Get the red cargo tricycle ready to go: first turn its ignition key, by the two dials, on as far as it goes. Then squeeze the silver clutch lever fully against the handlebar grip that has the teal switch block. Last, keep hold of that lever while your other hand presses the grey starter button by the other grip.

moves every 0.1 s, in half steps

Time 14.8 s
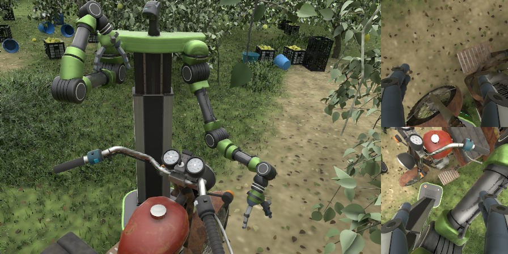C529 R417596555507597478413495450126t500425646i512574647m488574647e387605503 L592746477516595473413500450126t500575645i512426647m488426647e547693570

R498500502 L500498502
R498496502 L498494502
R498488504e504494498 L498486502e502486498
R498476504e504480498 L498474502e502474498
R498462504e504468498 L500460502e502458496
R498450504e504456498 L500448502e502450496
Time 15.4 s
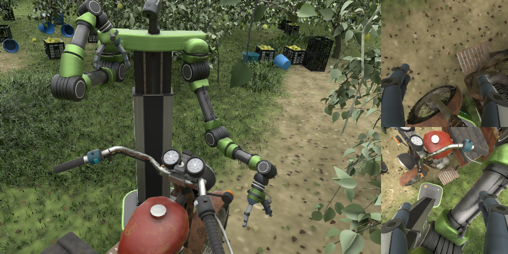C529 R417594555507597479413495451126t500425646i512574647m488574647e387602503 L592744477516595473413500450126t500575645i512426647m488426647e546690571

R498438504e506444500 L500436502e502444496
R500432502e506440500 L500432502e502442496
R500434502e506442500 L498434502e502442496
R498440502e504446498 L498440502e502442498
R498442502e504448498 L498442502e502442498
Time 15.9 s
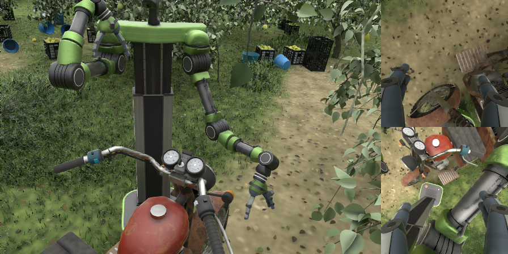C529 R417581555507597478413495451126t500425646i512574647m488574647e387590503 L592730477516595473413500450126t500575645i512426647m488426647e547679571

R498446502e504450498 L498444502e502442496
R498444504e504450498 L500442502e502442496
R498446504e504452498 L500444502e502442496
R498444504e504450498 L500444502e502442496
R498444504e504450498 L498442502e502442496
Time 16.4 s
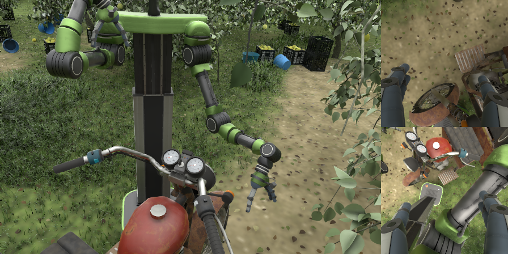C529 R417570555507597478413495451126t500425646i512574647m488574647e387579503 L592719477516595473413500450126t500575645i512426647m488426647e547668571

R498444502e504450498 L498442502e502442496
R498444502e506450498 L498442502e502442496
R498446502e506452498 L498444502e502442496
R498444504e506450498 L500444502e502442496
R500446504e504450498 L500444502e502442496
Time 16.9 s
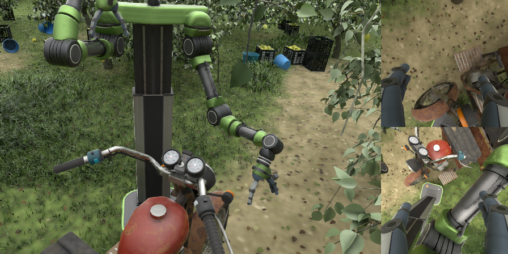C529 R417558554507597479413495451126t500425646i512574647m488574647e387568503 L592708477516595473413500450126t500575645i512426647m488426647e546657571

R500446504e504450498 L500444502e502442496
R498446504e504452498 L500444502e502442496
R498450504e504456498 L498448502e502442496
R498458502e504464498 L498458502e502444496
R498498506 L498494504e502498496
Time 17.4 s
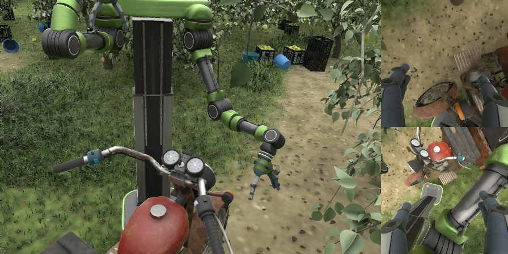C529 R417552554507597479413495451126t500425646i512574647m488574647e387561503 L592702477515595473413500450126t500575645i512426647m488426647e547650571

hold
L500486502
hold
hold
R500502500502502496500t500506500i500494500m500494500 L496494502498500498500t500493500i500507500m500507500
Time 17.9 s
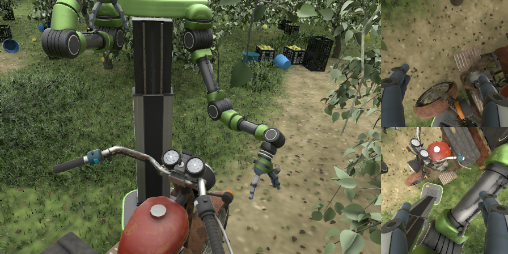C529 R417552555507597478413495451126t500425646i512574647m488574647e387561503 L592701477516595473413500450126t500575645i512426647m488426647e547650571

R500506496506504494500t500512500i500488500m500488500 L494492502496498494500t500488500i500512500m500512500
R500512490512508488500t500511500i500489500m500489500 L486486500492496486500t500489500i500511500m500511500
R500518482518512482500t500504500i500499500m500499500 L478478496488496480500t500489500i500511500m500511500
R499526474521516474500t500511501i500492501m500492501 L466466497485494474500t500489500i500511500m500511500
R499530468523520468500t500501500i500499500m500499500 L454452501483492470500t500489500i500511500m500511500
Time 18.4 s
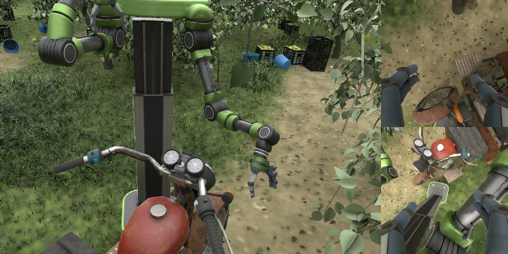C529 R418554552514598486411507456107t500438646i512562647m488562647e381570504 L590698476525592468415505448097t500558646i512443647m488443647e541654574

R497532464525524465500t500511501i500490501m500490501 L440438507481492468500t500489500i500511500m500511500
R495530464523526466500t500498499i500500499m500500499 L432426511483492466500t500489500i500511500m500511500
R493530462523528466500t500505500i500497500m500497500 L424420518485490468500t500500499i500500499m500500499
R493530462521530466500t500496499i500503499m500503499 L420420520489490472500t500492500i500506500m500506500
R491532460521532466500 L418422524494488476500t500497500i500503500m500503500
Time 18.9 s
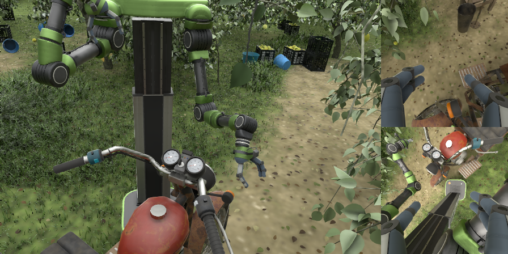C529 R418561544536593498409535476096t500444646i512557647m488557647e368594511 L577684478546580461420518442076t500547646i512454647m488454647e528661584

R489532458519534468500t500496499 L414424524498486480500t500495500i500505500m500505500
R487532458519536470500 L412428526500484484500t500493499i500506500m500506500
R485534458519538472500 L408434526504482488500t500483498i500513499m500513499
R481536460519538472500 L404440526506478490500t500501500i500501500m500501500
R479536460519538474500 L400446524508476492500i500497500m500497500
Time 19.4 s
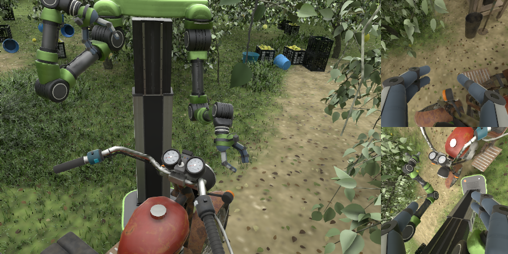C529 R416567536553585500415553501102t500440645i512559647m488559647e361615523 L561671482558574466429526435051t500533645i512465646m488465646e520663588

R479538462522540476500 L396454522508472494500
R479540464522540478500 L394458520508470496500t500503500
R479542464524540480500 L392466516508470498500
R477542466524540480500 L390470512506470498500
R477544468526540481500 L390478510506470500500
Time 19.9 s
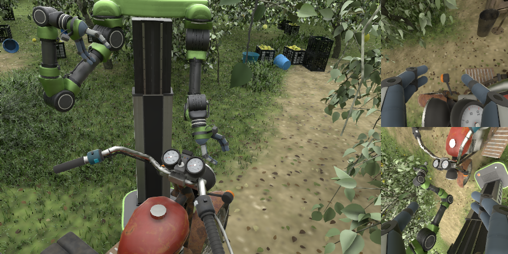C529 R411576527567574495432564535102t500440645i512559647m488559647e361632536 L538662486566573484445533423064t500542645i512460646m488460646e513661582

R477546468526540483500 L388482506504472500500
R479546470528538483500 L386486504502472498500
R479548472528538485500 L386490502500474498500
R479548474530538485500 L386494500500476498500
R482548476530538487500 L386500498498478496500
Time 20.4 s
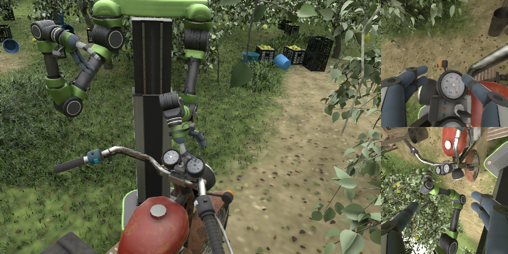C529 R406585520574567490453562563102t500440645i512559647m488559647e365644547 L515660487569573498461535415064t500541645i512460646m488460646e503658575

R482548478532538487500 L388504494498476494500
R482548478532536487500 L390508492498476494500
R482548478534536487500 L400512492498472492500
R484548480534536487500 L416514492498468490500
R484548480534536487500 L442512493498468490500
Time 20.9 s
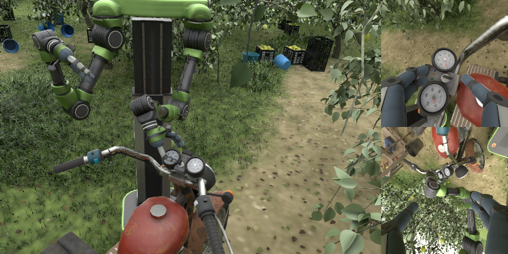C529 R403594516577563486474550583102t500440645i512559647m488559647e370651556 L495661486571569509477535409064t500541645i512460646m488460646e491652568

R484548482534536487500 L468508497500470492500
R484548482534536487500 L486504498500476494500
R484546484534536487500 L496500500500482496500
R484546484534536487500
R484546486534534487500
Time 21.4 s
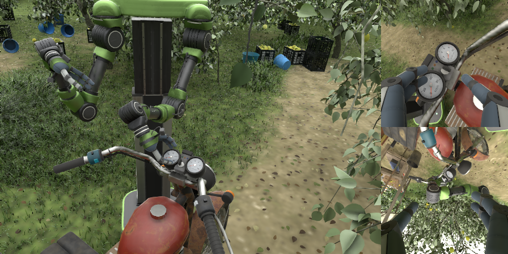C529 R399604511578559482501529596102t500440645i512559647m488559647e376656563 L489663485572566522495536407064t500541645i512460646m488460646e487647562

R482548486534534487500
R482546486534534487500
R484544488532532489500
R486538490528530489500
R490530492520524494500
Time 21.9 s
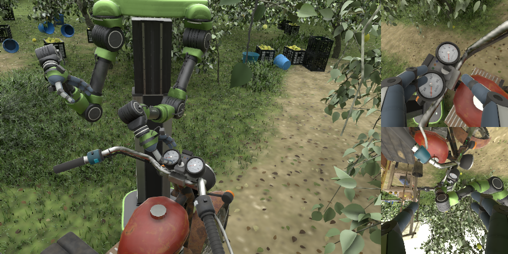C529 R395613508579557477525505597102t500440645i512559647m488559647e381660568 L489663485572565522497536407064t500541645i512460646m488460646e487647562

R492520496514516496500
R496510500508510498500
hold
hold
hold
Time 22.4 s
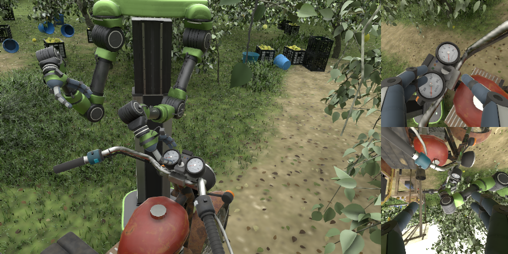C529 R393617507578556474534496594102t500440645i512559647m488559647e382660569 L489663485572565522497536407064t500541645i512460646m488460646e487647562

hold
hold
R504498504 L504498504
R504496506 L504498506
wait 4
R500502502502502500500 L506502502t500495500i500505500m500505500
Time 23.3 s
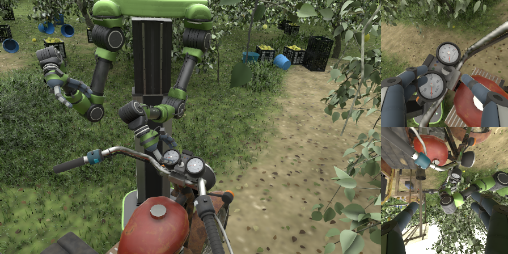C529 R394617507578557474534496594102t500440645i512559647m488559647e382660569 L489663485572565522497536407064t500541645i512460646m488460646e487647562

R498508502506506498500 L510508502
R494518500512514498500 L518518502t500495500i500505500m500505500
R490526500516522496500 L524526504t500495500i500505500m500505500
R484538498522528494500 L528530503500498498500t500495500i500505500m500505500
R478546496526534491500 L530532503t500495500i500505500m500505500
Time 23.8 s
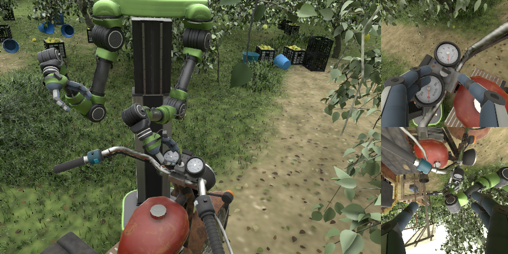C529 R392621506577557471543488589102t500440645i512559647m488559647e384662571 L492666485572565523497536407050t500534645i512467647m488467647e489648564

R474552495528536489500 L530528505t500495500i500505500m500505500
R470556495528538487500 L526526507t500495500i500505500m500505500
R470560497528538487500 L524520510t500495500i500505500m500505500
R470560497530538487500 L522518510t500495500i500505500m500505500
R470562497530538485500 L520514508t500495500i500505500m500505500
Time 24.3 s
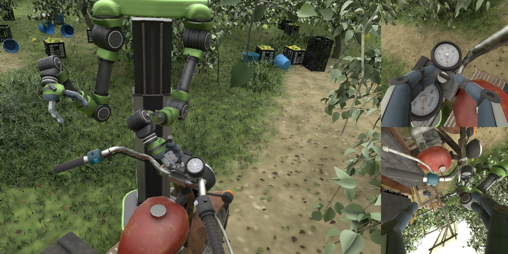C529 R386631505574557463560469574102t500440645i512559647m488559647e389664577 L497671486573565523498536407036t500527645i512474647m488474647e492651566

R470562497530536483500 L514510506t500495500i500505500m500505500
R472562495528536483500 Lt500495500i500505500m500505500
R472562495528536483500 L504502504t500495500i500505500m500505500
R474562495528536481500 Lt500495500i500505500m500505500
R476560496528536481500 Lt500495500i500505500m500505500
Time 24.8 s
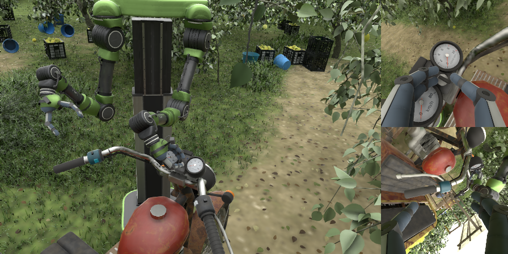C529 R379645503570556456572447546102t500440645i512559647m488559647e393665582 L499673486573565523498536407020t500519645i512482647m488482647e493652567

R480556496528536479500 Lt500495500i500505500m500505500
R482554494526536479500 Lt500499500i500505500m500502500
R484552492524538480500 Lt500501500i500505500m500499500
R486550492524538480500 Li500505500m500499500
R488546492524538480500 Li500505500
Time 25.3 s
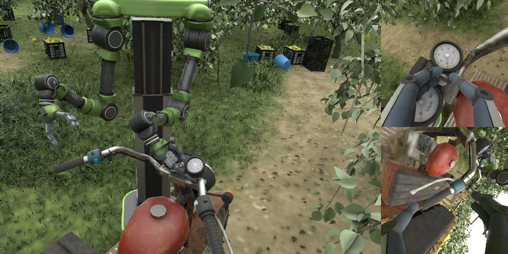C529 R375655501566555449571432519102t500440645i512559647m488559647e396666585 L499673486573565523498536407015t500518646i512488647m488483647e493652567

R488544492522538478500 Li500505500
R490542490520538478500 Li500506500
R492538490520538478500 Lt500494498i500504498m500505499
R494536490518540476500 Lt500485494i500510495m500511496
R496532490516540476500 Lt500478490i500516491m500517493
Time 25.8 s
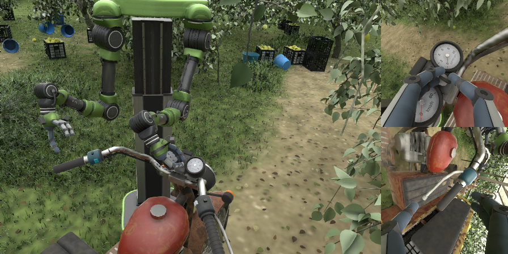C529 R373665498559553439559420488102t500440645i512559647m488559647e397666586 L499673487573565523498536407009t500515645i512493646m488485646e493652567

R496530488513540474500 Lt500477488i500517491m500518492
R498526488511540474500 Lt500477488i500517491m500521491
R498524490509538472500 Lt500479489i500514493m500521491
R500522490509538472500 L496498502i500513494m500522490
R500518490507538470500 L496498502498502500500t500483491m500522490
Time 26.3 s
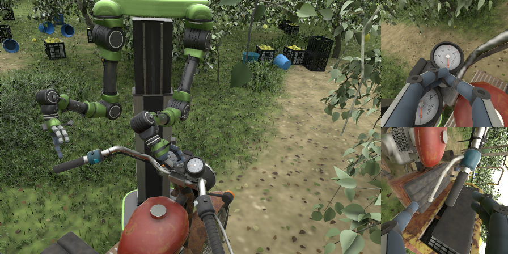C529 R372670495552548429539413469102t500440645i512559647m488559647e400667589 L500673487572565524499536407000t500508642i512499643m488487646e493652567

R502514490505538470500
R504512492503534470500
R504508494501530472500 L494498500
R504504496502522478500
R502502498500516486500
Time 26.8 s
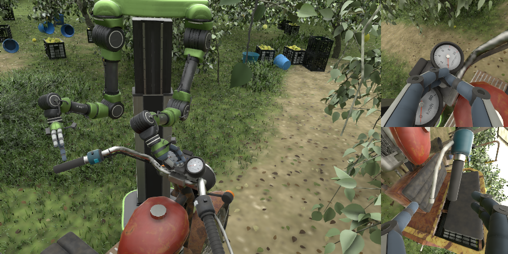C529 R372672493542541419510409460102t500440645i512559647m488559647e402667592 L500673487572565524499536407000t500508642i512500644m488487646e493652567

R502500500500508492500 Lm500523489
R500500500500504496500
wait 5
R498500502
hold
hold
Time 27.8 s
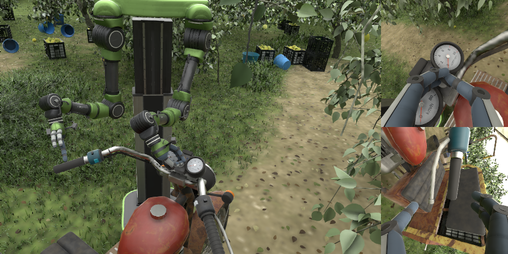C529 R373673492540539417506409459102t500440645i512559647m488559647e403667593 L500673487572565524499536407000t500508642i512500644m488487646e493652567

R500500498 L494498500500506502500
R502502494 L494498500500512506500
R504504488502500502500 L494498502502522510500
R508506484504498502500 L494496502504532516500t500484492i500510495m500524488
R510506476506498502500 L494496502506538518500
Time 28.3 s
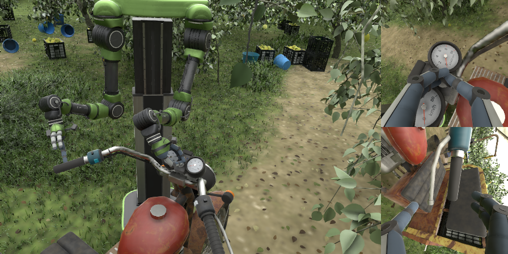C529 R373674490540541418506409458102t500440645i512559647m488559647e402667592 L500673487571568517486538408000t500508642i512500644m488487646e494653569

R511508472508498502500 L494496502508542520500
R513508470508498504500 L494496502508544522500
R513510470508498504500 L494496502508544522500
R513510472 L494496502508546522500
R514508476506498502500 L494496504508546522500
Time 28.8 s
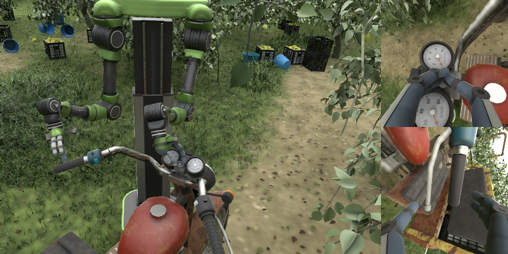C529 R376676484540545421509412454102t500440645i512559647m488559647e399667587 L500673486563577503455540420000t500508642i512500644m488487645e499657574

R512510480506498502500 L494496504510546522500
R510510480506498502500 L494496504510544522500
R508510482 L494494504510544524500
R508510482504500502500 L494494504508544524500
R508508486504500502500 L494494506508544524500
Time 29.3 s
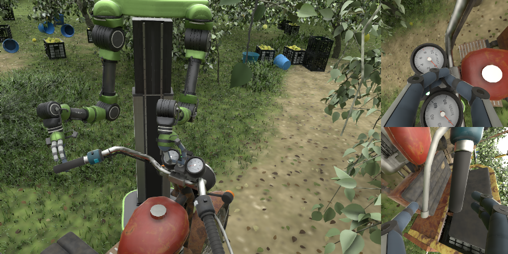C529 R378678479541549423510414451102t500440645i512559647m488559647e398666584 L500674486550586492429536440000t500507642i512500644m488488645e503658576

R508506488504500502500 L494494506508544522500t500484492i500510495m500525487
R506504490504498500500 L494494506508544522500
R504504494 L494494506508542522500
L494494506506536518500t500480488i500513492m500520492
R500500502 L494496506504530514500
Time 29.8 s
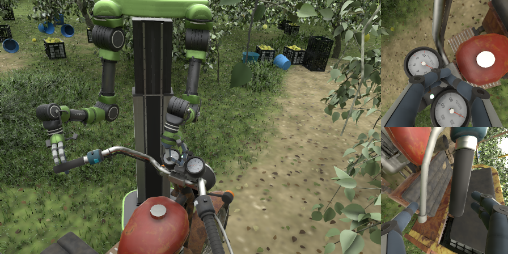C529 R379679477541551424511415449102t500440645i512559647m488559647e397666582 L500674485536592488413529461000t500509644i512503643m488487645e507658575

hold
hold
hold
L492494512
hold
hold
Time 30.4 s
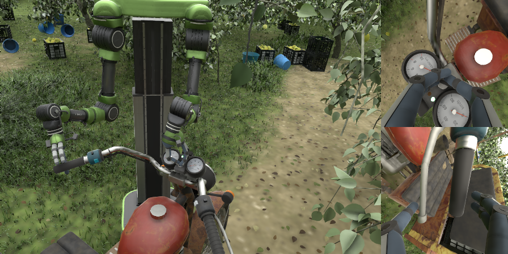C529 R379679477541551424511415449102t500440645i512559647m488559647e397666582 L500674485534593485410528467000t500508643i512504642m488485647e508658575

hold
hold
R498496508
hold
R498496508
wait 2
Rt500505500i500496500m500496500 Lt500485492i500505497m500519492
Lt500506501i500483504m500499499
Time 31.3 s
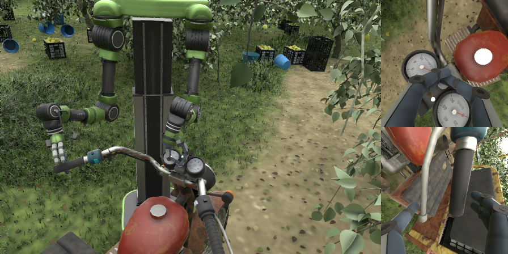C529 R379679477541551424511415449097t500442645i512557647m488557647e397666582 L500674485534593485410527467000t500508643i512502643m488485647e508658575

Rt500505500i500496500m500496500 Lt500528504i500463506m500476501
Rt500505500i500496500m500496500 Lt500535504i500458505m500468500
Rt500505500i500495500m500495500 Lt500534501i500469501m500471499
Rt500505500 Li500478498m500485498
Rt500505500i500495500m500495500 Li500488498
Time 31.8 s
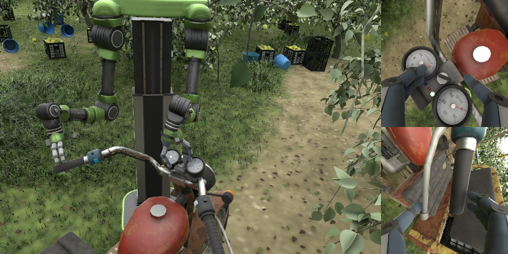C529 R379679478541551424511415449084t500449645i512551647m488551647e397666582 L498673487533593485409527468076t500548646i512456647m488453646e508658575

Rt500501500i500495500m500495500 Lt500503499m500499500
R502498500i500495500m500495500
Ri500499500m500495500
Ri500501500m500495500
Rm500495500
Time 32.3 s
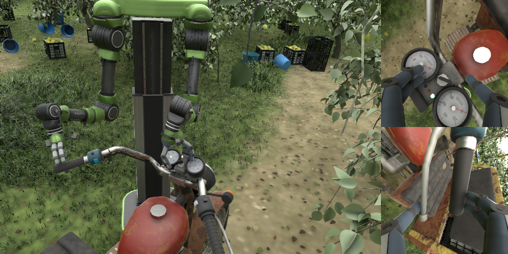C529 R379679478541551424511415449080t500449645i512548647m488544647e397666582 L499673486532593485409527468080t500550645i512452647m488452647e508658575

R502498502m500499500
Rt500512500i500491500m500493500
Rt500524498i500482499m500484498
Rt500532495i500476497m500477496
R502498504t500527495m500477496
Rt500527494i500472496m500472495
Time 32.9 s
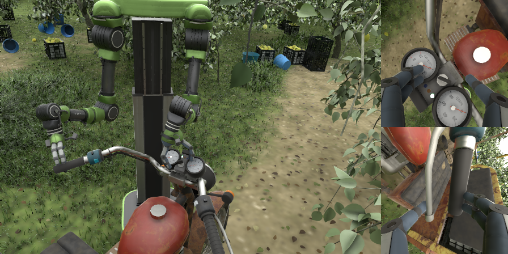C529 R379679477541549424511414450063t500461645i512543646m488540646e397666582 L499673486532593485409527468080t500550645i512452647m488452647e508658575

Rt500526493i500471495m500471494 L502496502
R504498508 L500490498
R504498506506502502500t500523494m500474495 L498480488
R504500504 L496468478498500496500
R504500500t500517495i500475495m500475494 L495464468494500488500
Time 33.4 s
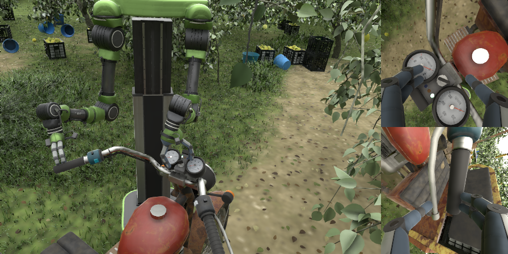C529 R379678477540549423510414450050t500469644i512538646m488535646e397666582 L498671484533593485409527468080t500550645i512452647m488452647e507657573

R504500498 L497464462487498474500
R504502496t500513497i500484498m500484497 L495462452481496464500
R506504492t500507500i500490499m500490499 L491456440477496458500
R508504486t500510499i500488498m500487498 L486450420477492460500
R510502480 L484446398481488464500
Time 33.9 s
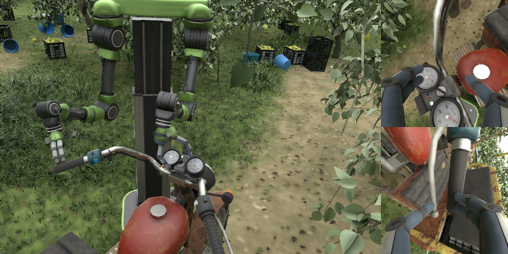C529 R378677478540550423510414449037t500473643i512527645m488527645e397666581 L497663476550583477416540463080t500550645i512452647m488452647e501653566

R510502478t500512498i500491499m500487498 L484448378485482474500
L487454364490480488500
R508502480t500513497m500487498 L493462358492478498500
R508502480 L503470354492478506500
R508500480t500514496i500498499m500487498 L517480356490478506500
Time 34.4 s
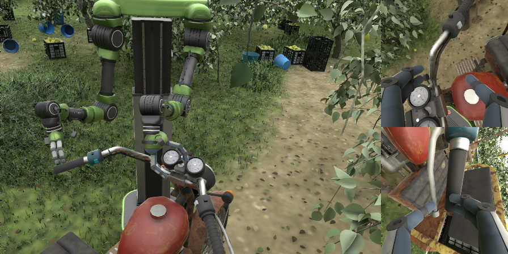C529 R378676477540551424511415449028t500474643i512517644m488523644e396665580 L494653448564574479429547448080t500550645i512452647m488452647e494635546

L533488355484478504500
R508500482t500516495i500497499m500489498 L549500371482478500500
R508500482 L562512395484480496500
R508498480t500517495i500497500m500490499 L567520429488480496500
L557520461494484498500
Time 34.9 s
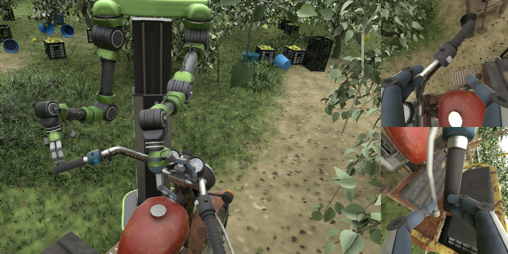C529 R378676476540551424511415449022t500475643i512513642m488517642e396665579 L503653424568571482438542433080t500550645i512452647m488452647e495611530

R508498482t500518494i500498500 L542518483498488502500
R508498482t500519493i500499499m500493499 L526512493
R508498480
R508496480
hold
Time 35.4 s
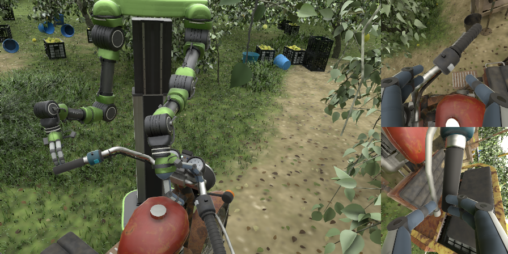C529 R378676475540552424511415448018t500476643i512510641m488512640e396665578 L508655422568572485442541430080t500550645i512452647m488452647e497606528

hold
hold
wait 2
L502502498
L502504496
hold
